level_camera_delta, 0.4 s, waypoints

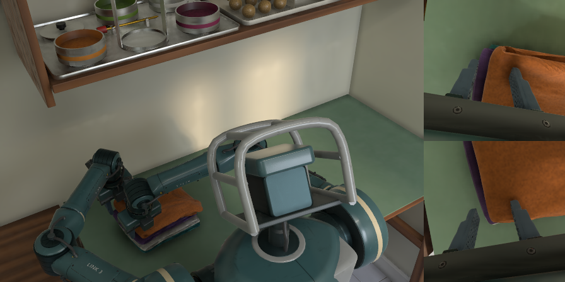R -242 982 924, -14 94 31, 79 -8 61, 46. L -320 981 1021, -4 98 20, 79 -9 61, 46. Base. Camera 1075, -2 59 80, 100 4 0

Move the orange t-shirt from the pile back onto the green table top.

R499509503 L500509501 B500500500
